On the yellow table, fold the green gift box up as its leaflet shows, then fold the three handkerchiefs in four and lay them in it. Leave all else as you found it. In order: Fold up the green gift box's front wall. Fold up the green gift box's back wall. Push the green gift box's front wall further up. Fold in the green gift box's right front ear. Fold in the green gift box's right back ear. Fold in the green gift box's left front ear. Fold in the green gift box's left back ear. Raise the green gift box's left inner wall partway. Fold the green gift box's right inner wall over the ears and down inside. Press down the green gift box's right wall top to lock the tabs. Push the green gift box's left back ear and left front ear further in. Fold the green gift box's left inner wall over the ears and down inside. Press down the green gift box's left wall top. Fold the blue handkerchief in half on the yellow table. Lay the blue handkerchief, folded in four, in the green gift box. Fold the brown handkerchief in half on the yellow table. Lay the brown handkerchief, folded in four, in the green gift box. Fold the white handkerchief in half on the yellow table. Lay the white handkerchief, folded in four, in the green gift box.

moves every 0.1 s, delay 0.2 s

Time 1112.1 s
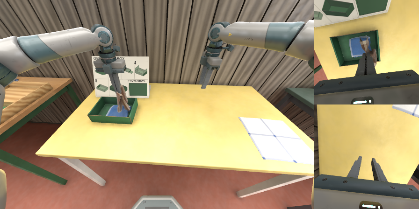C541 R568585385500600500501500400036e617517315 L447588370501600500600499493003e380529317 E500541

L502517499500500494500
L498515499500500493500
L495514499500500493500
L493513499500500493500
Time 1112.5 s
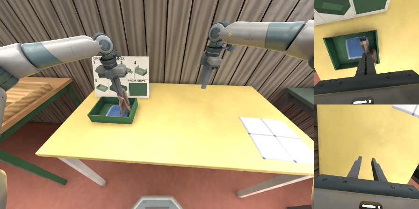C541 R568585385500600500501500400036e617517315 L448594370506600500600494493003e377534316 E500541

L493511500500500493500
L493510499499500493500
L493509500499500493500
L492509499500500493500
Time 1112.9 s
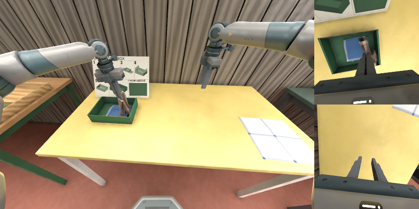C541 R568585385500600500501500400036e617517315 L446598370514599499599486493003e373538314 E500541

L492509499500500493500
L492508499500500494500
L493507500500500494500
L493506500500500495500
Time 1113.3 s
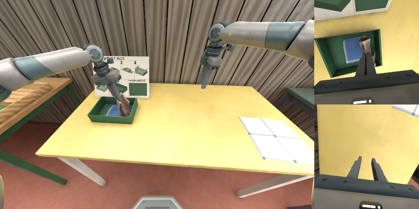C541 R568585385500600500501500400036e617517315 L444601370522598499597478493003e369542311 E500541

L493505500500500495500
L493504499500500495500
L493504499499500495500
hold
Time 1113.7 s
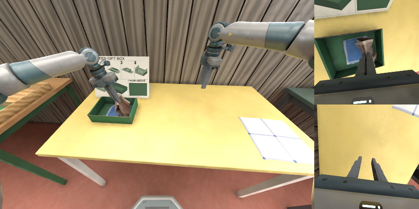C541 R568585385500600500501500400036e617517315 L442604370527596498596473493003e365545308 E500541

hold
hold
hold
hold
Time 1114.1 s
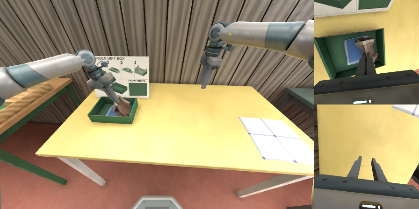C541 R568585385500600500501500400036e617517315 L440605370531595498595469493003e364547307 E500541

hold
L498500499500500499500
L496501500500500498500
L493503500500500496500
L492504500500500496500
L491504500500500495500
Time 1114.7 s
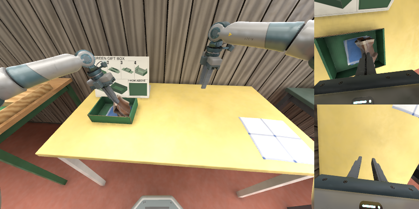C541 R568585385500600500501500400036e617517315 L439605371532595497595468493003e363547306 E500541

L491504500500500495500
L490505500500500494500
L489506500500500494500
L489507499500500494500
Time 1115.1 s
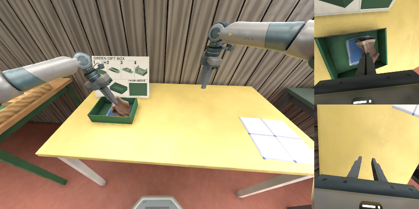C541 R568585385500600500501500400036e617517315 L436607371537593497593463493003e361550304 E500541

L488506500500500494500e493507492
L488507500500500493500e493507492
L488507500500500493500
L488508500500500493500
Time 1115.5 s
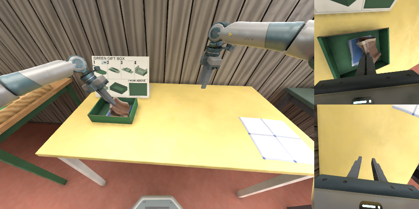C541 R568585385500600500501500400036e617517315 L433609371543590497590457493003e358553301 E500541

L488508500500500494500
L489509500500500494500
L490509500500500494500
L489509500500500494500
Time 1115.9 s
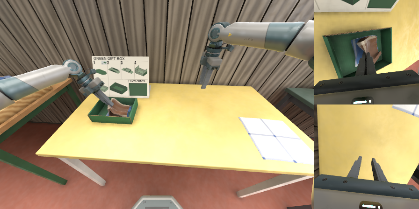C541 R568585385500600500501500400036e617517315 L429612371550587497586450493003e355556298 E500541

L490509500500500494500
L491508499500500494500
L492509499499500495500
L493508499500500496500
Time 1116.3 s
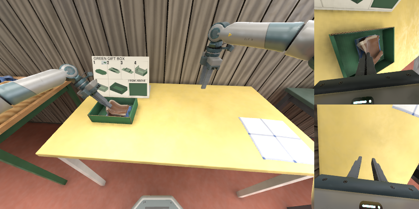C541 R568585385500600500501500400036e617517315 L425615372556583496583444493003e354559295 E500541

L493508500500500497500
L494507500500500497500
L495506500
L497504499500500498500
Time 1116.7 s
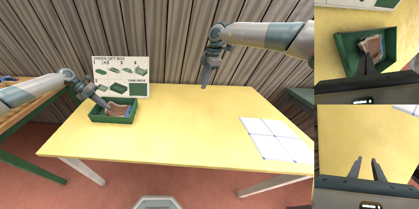C541 R568585386500600500501500400036e617517315 L423618372560580496580440494003e353562294 E500541

L499502499
hold
hold
hold
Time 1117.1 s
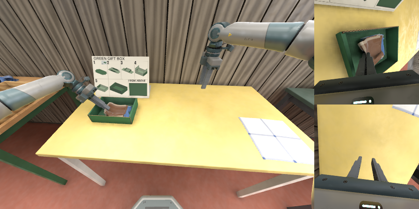C541 R568585386500600500501500400036e617517315 L422620372561579496579439494003e353563294 E500541

hold
hold
L502499499
hold
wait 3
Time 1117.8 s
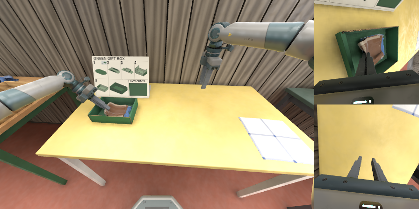C541 R568585386500600500501500400036e617517315 L422620372561579496579439494003e353563294 E500541

L502497499500500500510
L504496499500500500519
L506494499
L506494499
L502492499
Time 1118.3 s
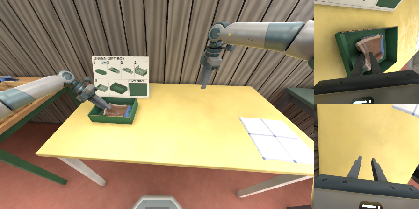C541 R568585386500600500501500400036e617517315 L423620372561579496579438494022e353563294 E500541

L497490499
L492486500
L488483500
L485479500
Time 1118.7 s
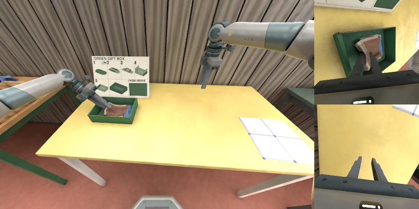C541 R568585385500600500501500400036e617517315 L422617372561579496579438494022e353562294 E500541

L484477500500500501503
L487478500500500503500
L492482500500500505503
L495485499500500507500e503486506
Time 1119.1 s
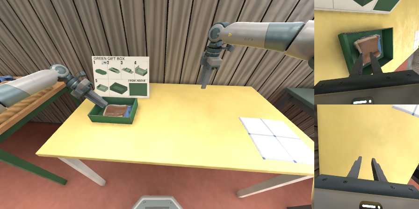C541 R568585386500600500501500400036e617517315 L417610372561579496579439494025e352559293 E500541

L497485499500500509504
L497483499501500511500
L497482499501500512504
L497481500501500513500
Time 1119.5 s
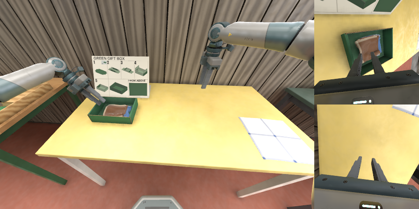C541 R568585385500600500501500400036e617517315 L416605372553584496584446494031e353554294 E500541

L497481499501500513500
L500480499501500514500
L503480499501500514500
L507480499501500514500
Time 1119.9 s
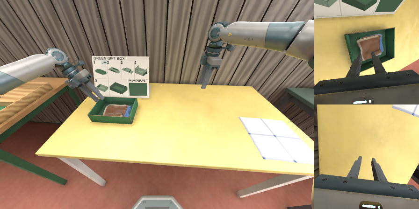C541 R568585386500600500501500400036e617517315 L415600372541591497591459493035e355549296 E500541

L511481498501500514503
L514482498501500513500
L517482498501500513503
L518484498501500512500
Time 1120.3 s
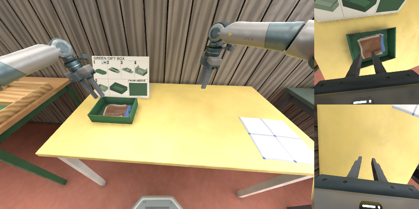C541 R568585386500600500501500400036e617517315 L418594372526596498596474493038e358543300 E500541

L519484498501500511500
L518486497500500510500e519482516
L516488498500500509500
L511492498
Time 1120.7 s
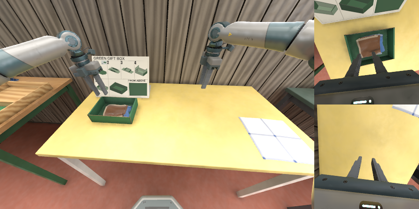C541 R568585385500600500501500400036e617517315 L423589372514599499599486493040e364537305 E500541

hold
hold
hold
hold
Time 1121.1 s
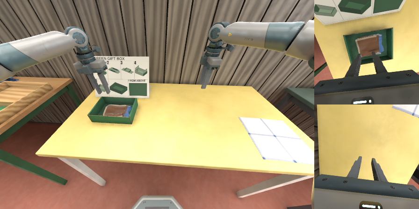C541 R568585385500600500501500400036e617517315 L426587372509600499599491493040e367534307 E500541

hold
B499498500
B498494500
B495488500
B492482500
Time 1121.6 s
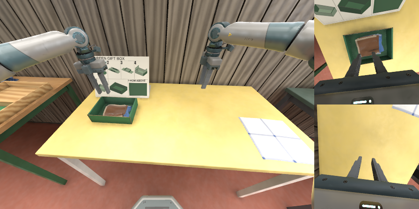C541 R568585385501600500501500400036e617517315 L426588372509600499599491493040e367534307 E500541

B489476500
B487470499
B484464499
B482459500
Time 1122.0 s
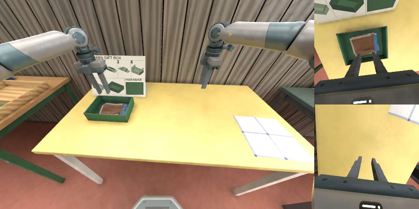C541 R568585385501600500501500400036e617517315 L426587372509600499599491493040e367534307 E500541

B480455500
B478451500
B476447500
B474443500
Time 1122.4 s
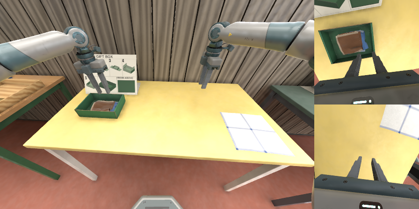C541 R568585385500600500501500400036e617517314 L426587372509600499599491493040e367534307 E500541

B473440499
B472437499
B471435500
B471434500
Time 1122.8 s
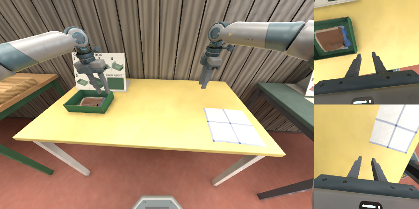C541 R568585385500600500501500400036e617517315 L426587372509600499599491493040e367534307 E500541

B470434499
B470433499
B470434500
B471435500
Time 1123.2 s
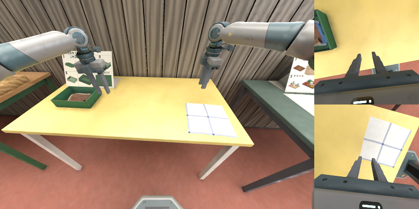C541 R568585385500600500501500400036e617517315 L426587372509600499599491493040e367534307 E500541

L500499499 B472437499
B473438500
B474441500
B475445500
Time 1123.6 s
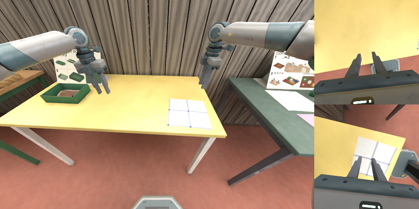C541 R568585386500600500501500400036e617517315 L426587372509600499599491493040e367534308 E500541

B477449499
B479453499
B481457500
B483463500
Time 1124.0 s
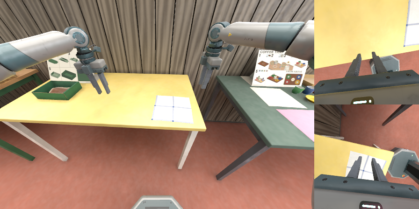C541 R568585386500600501501501400036e616517315 L426587372509600499599491493040e366534308 E500541

B486468500
B489474500
B491479500
B493486500
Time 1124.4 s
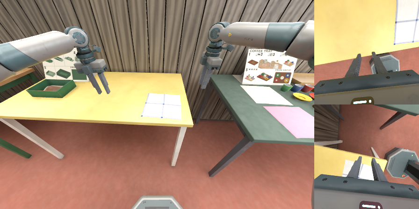C541 R568585386500600501501501400036e616517315 L426587372508600499599491493040e366534308 E500541

B496492500
hold
hold
hold
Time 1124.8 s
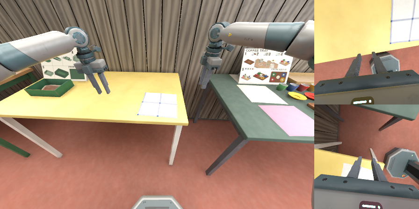C541 R568585386500600501501501400036e616517315 L426587372508600499599491493040e366534308 E500541

hold
hold
hold
hold
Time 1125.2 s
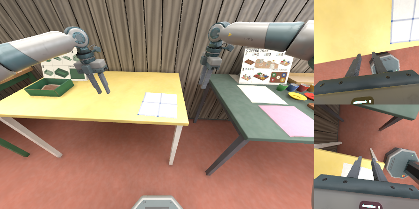C541 R568585385500600500501500400036e617517315 L426587372509600499599491493040e367534307 E500541

hold
R497500499 L504499501500503500500
R494501500 L508500502500506500500
R491502500500501500500 L512500504501508501500
R490503501 L514501505501509501500
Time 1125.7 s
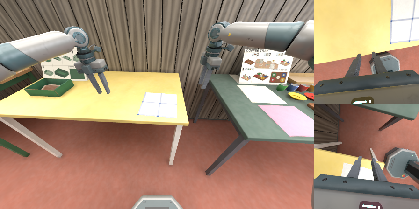C541 R567585386500600500501500400036e616517315 L427587372509600499599491490040e367534308 E500541

R489503501 L515501506501511501500
R488503500500501500500 L516502506501512501500
R487504500500501500500 L517502507501512501500
R487505501 L517503507501513501500
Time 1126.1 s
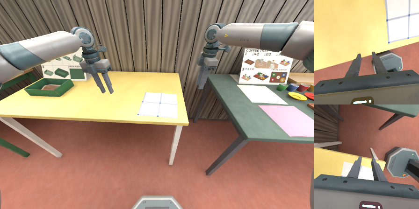C541 R564586386500600500500500400036e614518317 L431588374508600499597492479040e371535311 E500541

R486505501500502500500 L518503508501513501500
R486505501 L518503508501514501500
R485506501 L519504508501515501500
R485506501500501501500 L520505508501515501500
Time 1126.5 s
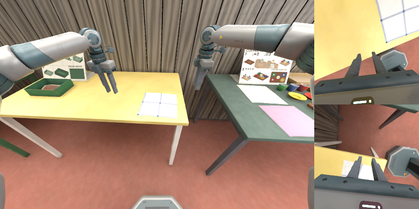C541 R559588387501600500498500400036e611518319 L437589377506600498593494465040e376535316 E500541

R485507501500502501500 L520506508501516501500
R485507501 L520506509501516501500
R485508501500502500500 L520506509501516502500e521499513
R484508501 L521506509501516502500e522499513
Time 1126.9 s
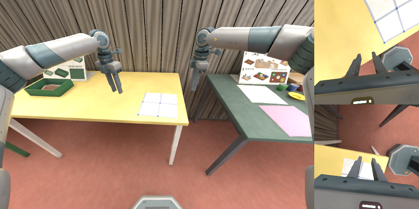C541 R554591387500600500496500400036e608519321 L443591380505600498586495449040e382536320 E500541

R484508501500501500500 L521507509502517502500
R485509501500502500500 L521507509502517501500
R485509501 L521508509501517501500
R485509501 L520508509501517501500
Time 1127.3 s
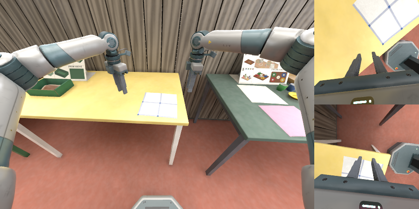C541 R549593388500600500495500400036e604520323 L450594383502600499575497434040e388536324 E500541

R486510501500502500500 L521508509501518501500
R486510501 L520509509502518501500
R486510501 L520509508501518501500
R486510501501501500500 L519509508501517501500
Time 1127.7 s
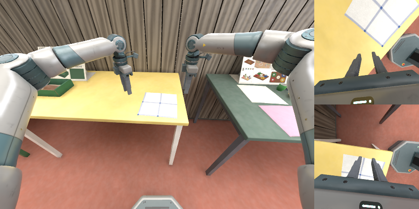C541 R545597389500600499493499400036e601522325 L456597386501600499560499420040e395538328 E500541

R486511501e488504506 L519509508501517501500
R487512500501501500500 L519510508501517500500
R487512500500501500500 L519511507501517500500
R487512500 L518511507501516500500
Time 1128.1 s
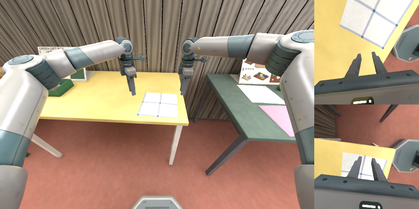C541 R540601389500600500492500400036e598523327 L463600389500600500544500410040e401540331 E500541

R488512501500501500500 L517511507501516500500
R489512500500501500500 L516512507500516500500
R489512500 L516513506500516500500
R489512500500501500500 L516513506500515500500
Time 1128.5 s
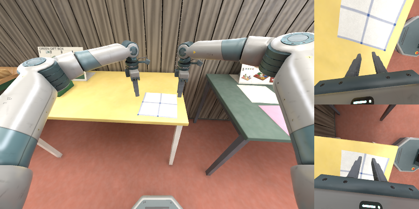C541 R536605390500600500491500400036e594525329 L468604392500600500526500404040e407542333 E500541

R490512500 L515512506501514500500
R491511500500501501500 L514512506501514500500
R491510500 L513512505500513500500e516506504
R492510500501501500500 L512512505500513500500
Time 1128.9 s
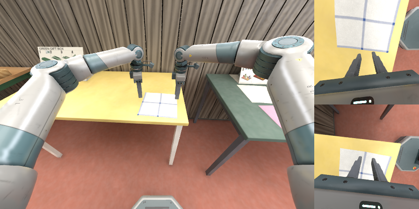C541 R533609390500600499490499401036e592527330 L473609394500600500510500401040e412545335 E500541

R492510500501501500500 L511511504500512500500
R493510500 L510510504501511500500
R493509500500501500500 L510509504501510500500
R494508500 L508508503500509500500
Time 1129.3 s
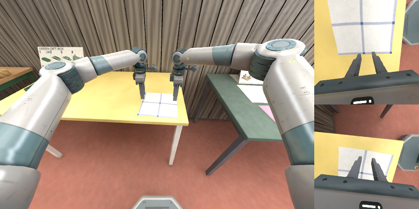C541 R530613391500600500489500401036e590529331 L477613396500600500496500400040e416547336 E500541

L506506502500506500500
L503503500
hold
hold
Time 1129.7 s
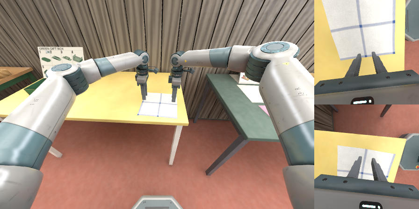C541 R529615391500600500488500401036e589531332 L479615397500600500488500401040e419548337 E500541

hold
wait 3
R501499499 L498499499
hold
hold
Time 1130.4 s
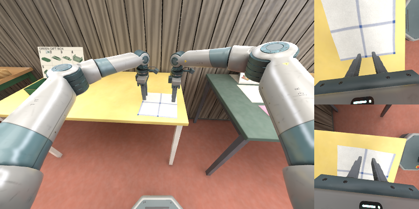C541 R529615391500600500488500401036e589531332 L479615397500600500488500401040e419548337 E500541

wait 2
R500502498 L500502498
R500505498500500500503 L500505498
R499508498 L501508498
R499510499 L501510499
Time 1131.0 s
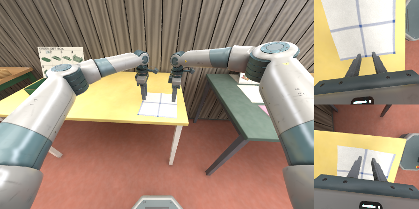C541 R529616391500600500488500401037e589531332 L479616397500600500488500401040e418549337 E500541

R499512499 L501511499
R500513499 L500512499
R500513499 L500513499
R500513499 L500513498
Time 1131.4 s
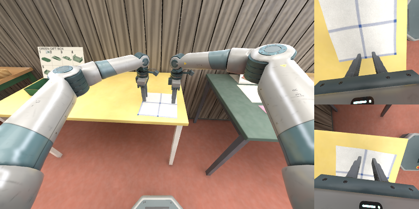C541 R529619391500600500488500401039e589533333 L479619397500600500488500401040e418551337 E500541

R500513499 L500513498
R500512498 L500512499
R500511498 L500511499
R500509499 L500509499
